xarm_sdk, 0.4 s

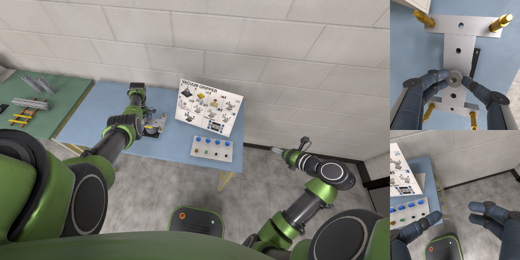R 442 -330 332, 59 -13 -80, -20 -98 1, 44, tips 0 -31 129, 12 30 131, -12 30 131. L 625 419 132, 15 0 -99, -99 -5 -15, 22, tips 0 20 144, 12 -19 146, -12 -20 146. Base. Camera 100 12 969, 51 9 -85, 18 -98 0
right.set_servo_cartesian([442.5, -330.0, 331.6, 179.5, -37.3, -11.5])
right.set_gripper_position(295)
right.move_thumb(0.0, -30.9, 129.3)
right.move_index(11.5, 29.9, 130.8)
right.move_middle(-11.5, 30.1, 131.0)
left.set_servo_cartesian([625.3, 419.4, 131.7, -171.5, -0.5, -86.9])
left.set_gripper_position(146)
left.move_thumb(0.0, 19.5, 143.9)
left.move_index(11.5, -18.8, 145.6)
left.move_middle(-11.5, -19.6, 145.8)
base.move(0.0, 0.0, 0.0)

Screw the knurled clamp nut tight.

right.set_servo_cartesian([442.9, -329.7, 331.6, 179.5, -37.3, -11.5])
right.set_gripper_position(294)
right.move_thumb(0.0, -30.7, 129.2)
right.move_index(11.5, 30.0, 130.8)
right.move_middle(-11.5, 30.2, 131.0)
left.set_servo_cartesian([627.4, 422.9, 132.5, -171.7, 0.3, -150.2])
left.set_gripper_position(46)
left.move_thumb(0.0, -6.5, 131.3)
left.move_index(11.5, 0.9, 137.6)
left.move_middle(-11.5, 1.8, 137.2)
base.move(0.0, -0.1, 0.0)
